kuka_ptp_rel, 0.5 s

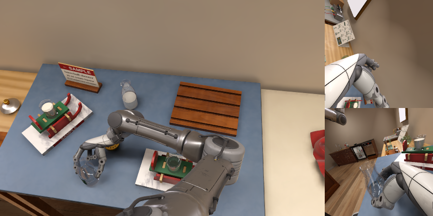R joints 35 39 -60 97 108 -55 -12, 420 -23 65, -71 32 -62, 42 91 -1, 50, tips 13 17 134, 25 83 135, 6 84 135, -11 47 60. L joints 25 71 28 116 -101 76 -67, 551 350 654, 58 -80 -17, -72 -60 35, 104, tips 9 10 133, 25 -112 135, 6 -113 135, -11 -113 131. Torso joints 908. Camera 28 -282 996, 55 -2 -83, -11 -99 -5

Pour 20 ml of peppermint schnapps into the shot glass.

R: PTP_REL {A1 -0.27, A2 -0.54, A3 0.04, A4 -1.09, A5 0.20, A6 -0.11, A7 -0.57}
R: GRIP(35.9)
L: PTP_REL {A1 -0.01, A2 -0.04, A3 -0.05, A4 -0.13, A5 0.00, A6 -0.05, A7 -0.12}
